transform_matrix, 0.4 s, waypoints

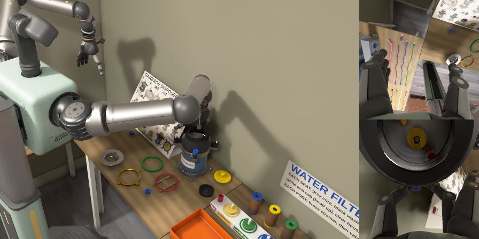R 643 -321 201, 24 22 -95, -67 74 0, 22, tips 0 -23 146, 23 100 131, 0 17 147, -23 103 129. L 477 235 348, 0 0 -100, 0 -100 0, 126, tips 0 76 145, 23 -74 147, 0 -74 147, -23 -74 147. Base. Camera -437 -1033 1201, 64 48 -60, 64 -76 7
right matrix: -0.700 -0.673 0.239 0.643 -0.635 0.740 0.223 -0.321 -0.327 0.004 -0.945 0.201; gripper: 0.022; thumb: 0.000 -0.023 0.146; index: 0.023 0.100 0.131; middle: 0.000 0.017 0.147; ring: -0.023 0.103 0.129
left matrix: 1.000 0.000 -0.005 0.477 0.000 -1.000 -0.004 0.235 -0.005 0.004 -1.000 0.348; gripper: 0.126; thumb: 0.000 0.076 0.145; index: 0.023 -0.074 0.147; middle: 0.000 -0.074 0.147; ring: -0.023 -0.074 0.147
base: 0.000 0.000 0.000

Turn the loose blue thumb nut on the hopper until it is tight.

right matrix: -0.700 -0.677 0.228 0.637 -0.639 0.736 0.222 -0.320 -0.319 0.010 -0.948 0.201; gripper: 0.013; thumb: 0.000 -0.014 0.144; index: 0.023 0.103 0.128; middle: 0.000 0.016 0.147
left matrix: 1.000 0.000 -0.001 0.477 0.000 -1.000 0.001 0.236 -0.001 -0.001 -1.000 0.348
